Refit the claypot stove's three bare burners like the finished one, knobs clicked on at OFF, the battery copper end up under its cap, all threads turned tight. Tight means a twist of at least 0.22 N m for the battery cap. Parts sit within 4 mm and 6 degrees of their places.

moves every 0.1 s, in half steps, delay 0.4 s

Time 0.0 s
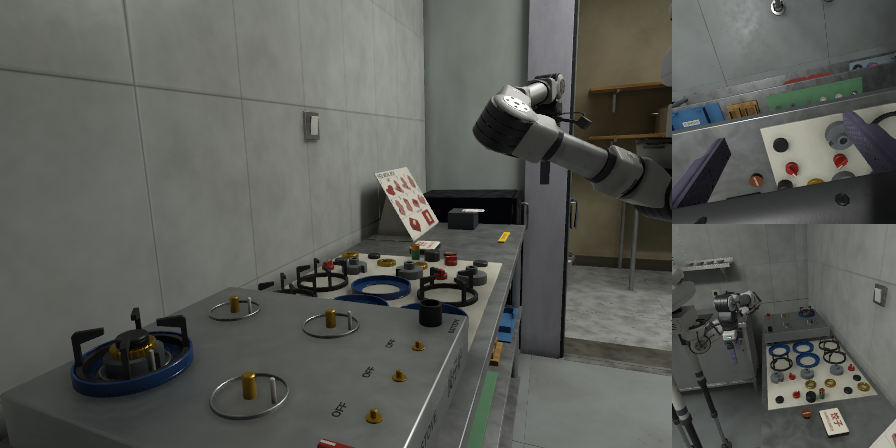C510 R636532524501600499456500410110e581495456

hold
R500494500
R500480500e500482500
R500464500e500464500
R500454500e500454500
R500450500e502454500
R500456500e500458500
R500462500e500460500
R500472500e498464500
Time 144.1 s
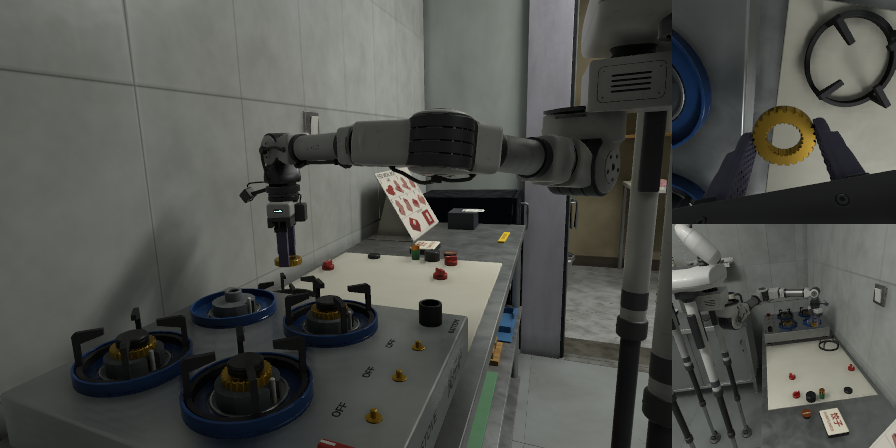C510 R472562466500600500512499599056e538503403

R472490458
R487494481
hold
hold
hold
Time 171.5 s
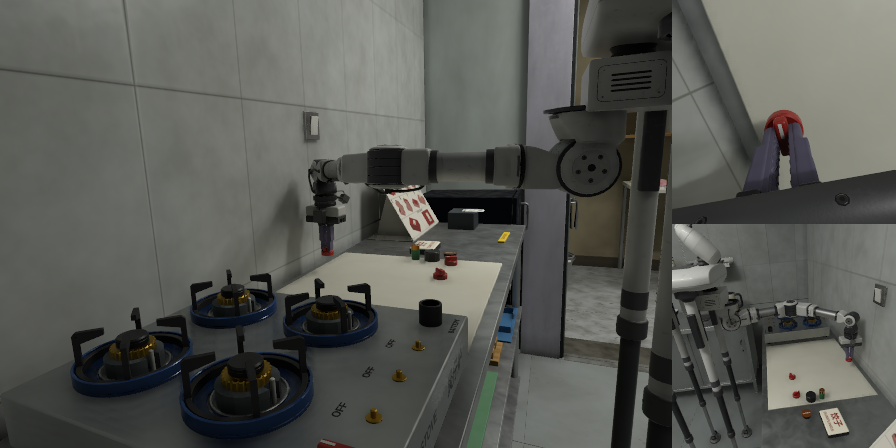C510 R493576558499600500586501449011e529514476

R502452398499474498500
R504458398499474498500
R504462396499472498500
R503466394499472498500
R503468392499472498500
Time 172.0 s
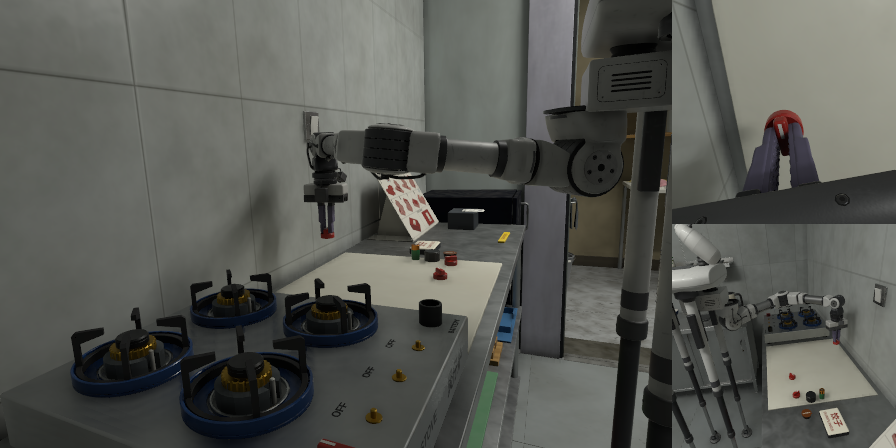C510 R494559533499600501595501470011e525504450

R503470392499472498500
R503474392498472501500
R503476392498472501500
R503478392499472498500
R502480390499472498500
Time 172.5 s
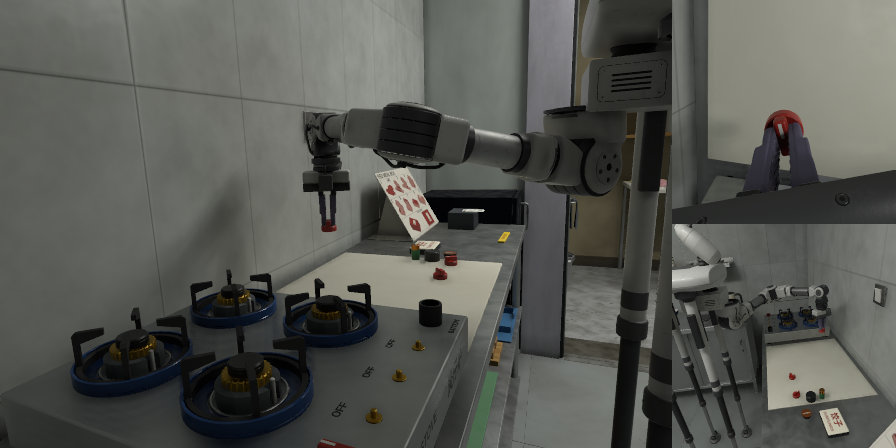C510 R496549505500600501600500495011e530498424

R502484390500472500500
R502486390500470500500
R502486390499470498500
R502490390499472498500
R502492390498472501500
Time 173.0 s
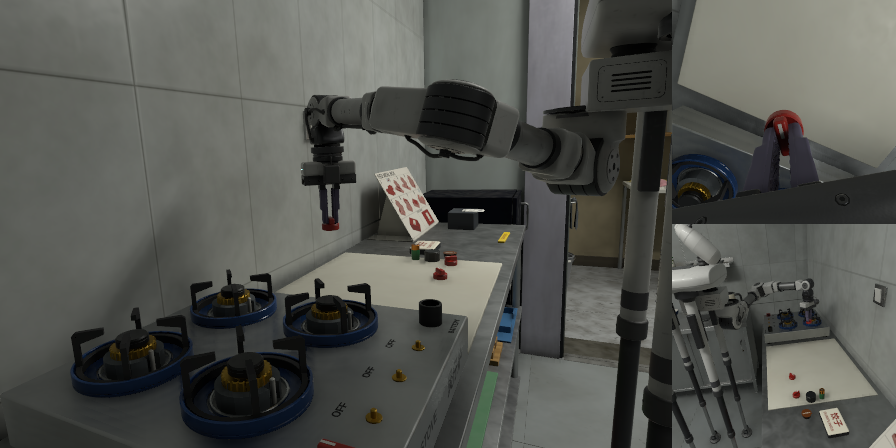C510 R497543475500600500598500521011e542494400

R502494390498472501500
R502496390500472500500
R502502390500470500500e558514454
R504504389500470500500
R504506389499472498500
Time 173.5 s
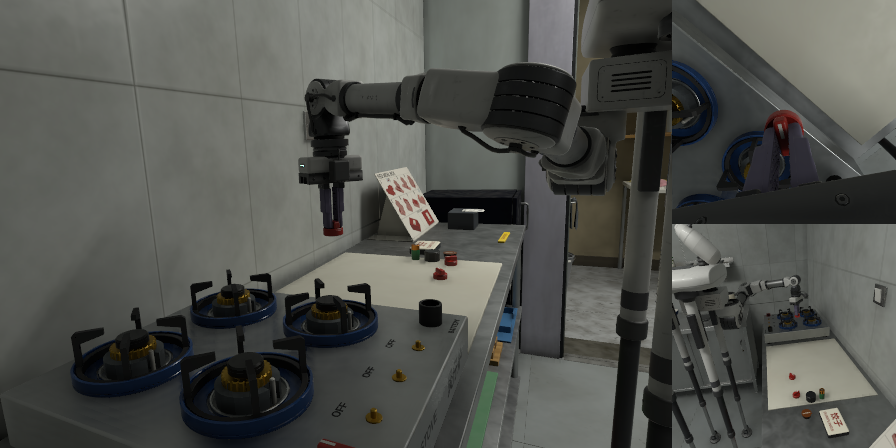C510 R498540445500600500588500547011e558493382

R502510390500472500500
R502516390498472501500
R502522390498472501500
R501530394500472500500
R500540399500474500500
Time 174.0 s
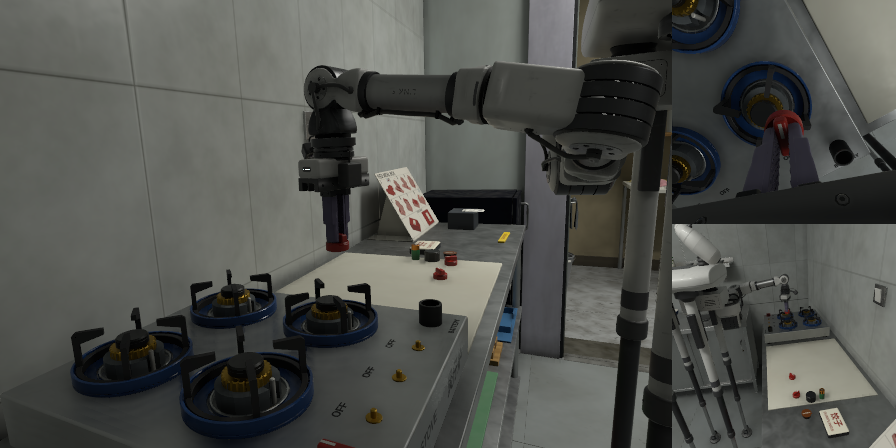C510 R500541415500600501573500569011e575496370

R502556411500476500500
R501568425498480501500
R501562454498488501500
R501546481
R501524496500498500500
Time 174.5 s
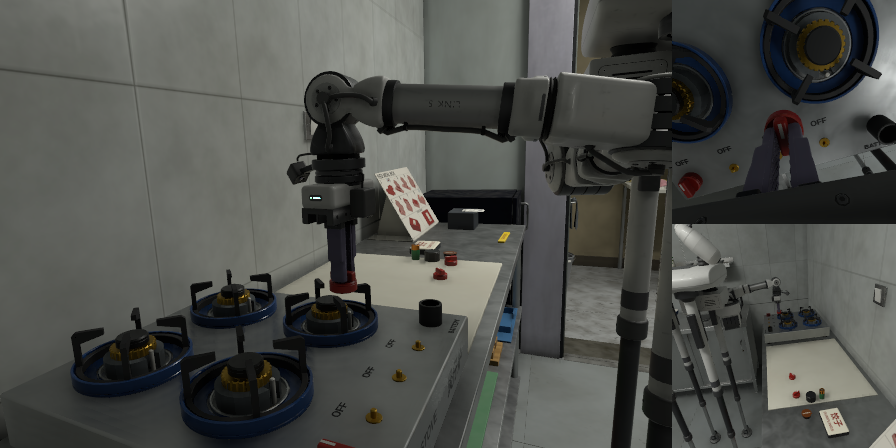C510 R501549387500600501553500585011e587500364

hold
hold
hold
B496503500
B487510500
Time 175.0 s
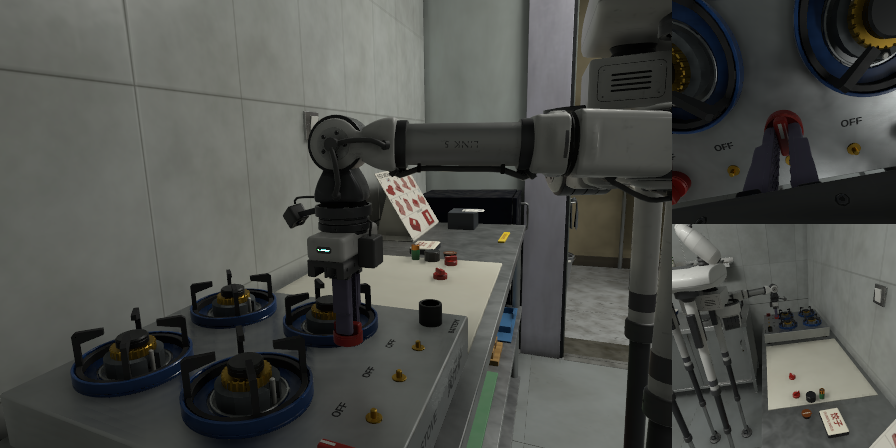C510 R501562379500600500545500589011e590507362

B474519500
B464526500
B461529499
B466525499
R499502502 B477517500
B490507500
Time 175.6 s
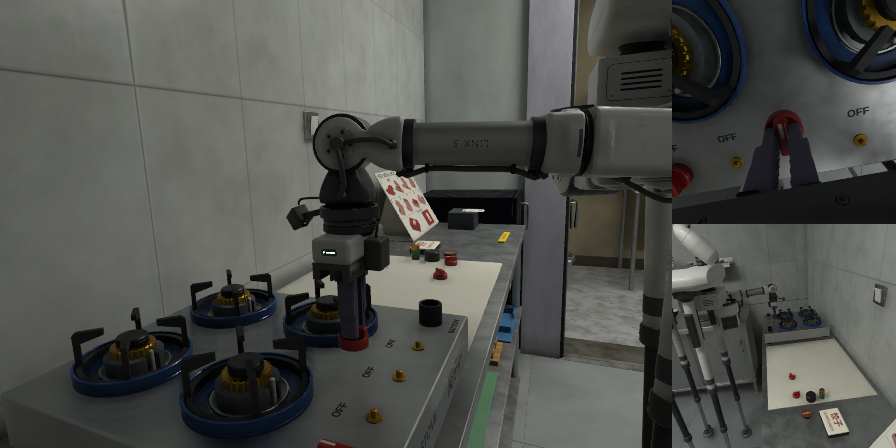C510 R504562373500600500546500589011e593507356

hold
hold
hold
hold
hold
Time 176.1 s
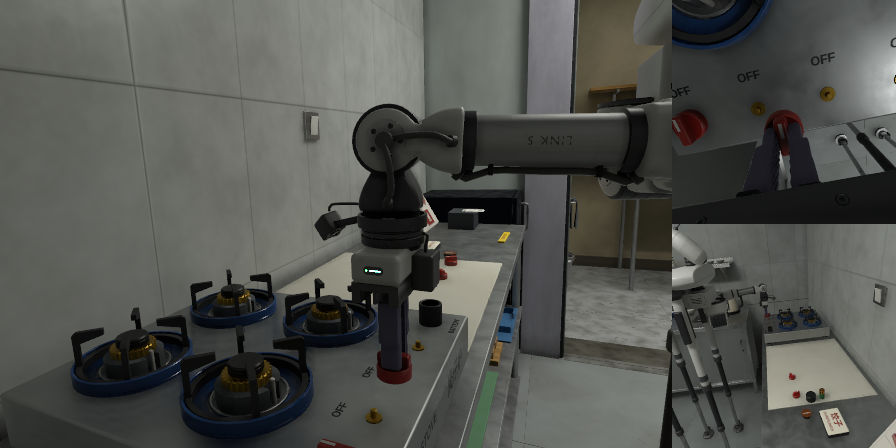C510 R513561356500600501546500589011e601507339

hold
R489502490
R478506479
R475510476
R478512479
